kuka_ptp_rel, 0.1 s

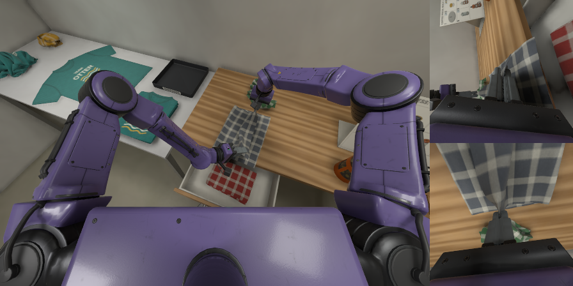R joints 106 25 46 72 91 66 -137, 637 -222 946, 17 -7 -98, 38 93 0, 3. L joints 103 2 35 113 -56 50 46, 389 -129 926, 31 -87 -39, -13 36 -92, 6. Torso joints 824. Base. Head 0 62. Camera 115 0 1522, 47 0 -88, 0 -100 0

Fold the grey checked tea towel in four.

R: PTP_REL {A1 -0.06, A2 0.01, A3 -0.05, A4 -0.01, A5 -0.02, A6 0.03, A7 -0.23}
R: GRIP(4.5)
L: PTP_REL {A1 -0.15, A2 -0.11, A3 0.04, A4 -0.14, A5 0.07, A6 0.02, A7 -0.09}
L: GRIP(0.0)
